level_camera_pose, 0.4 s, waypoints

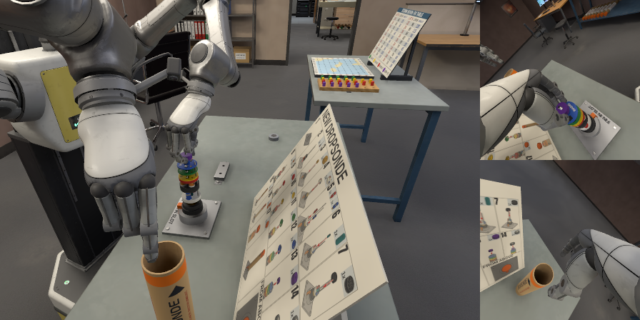R -118 253 267, 0 100 0, 32 0 -95, 48, tips 11 7 134, 16 95 135, 7 47 80, -11 43 71. L -139 356 619, 1 100 0, 47 0 89, 21, tips 15 -30 135, 26 -67 136, 7 -67 135, -11 -43 71. Base. Camera 566, -1 52 86, 100 1 0
R470563317500600500532500405048t500500500i500500500m500500500r500500500 L465589405501600500547500589021t500500500i500500500m500500500r500500500 B500500500

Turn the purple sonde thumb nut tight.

Rm499500500 L465589405501600500547500588004t502477493i498509496m499511496r500500495
